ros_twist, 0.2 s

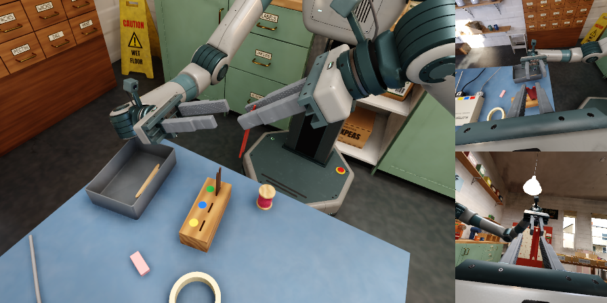R 707 -45 258, -16 89 42, 98 17 0, 46. L 714 33 296, 14 -74 -66, -98 -19 1, 24. Camera 1049 198 587, -59 -37 -72, -56 82 5

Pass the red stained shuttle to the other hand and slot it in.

right_twist: {linear: {x: 0.028, y: -0.152, z: -0.006}, angular: {x: 0.00, y: 0.00, z: 0.00}}
right_gripper: {position: 0.046}
left_twist: {linear: {x: 0.180, y: -0.049, z: -0.080}, angular: {x: 0.16, y: 0.04, z: 0.13}}
left_gripper: {position: 0.000}
